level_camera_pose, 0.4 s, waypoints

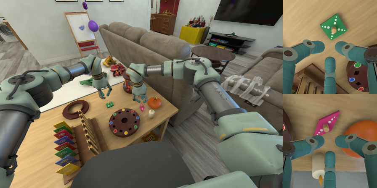R 4 500 469, 15 99 7, 93 -17 32, 20, tips 0 -18 146, 15 9 146, -16 9 146. L -254 476 492, 0 100 0, 89 0 45, 20, tips 0 18 146, 16 -9 147, -16 -9 147. Base. Head -12 43. Camera 584, 0 68 73, 100 0 0
R501625367515599507593483532020t500500500i500500500m500500500 L436619373500600500589500545020t500500500i500500500m500500500 B500500500 E500500

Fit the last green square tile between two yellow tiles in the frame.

R501635367515599508593483532020 L439629374t500499500
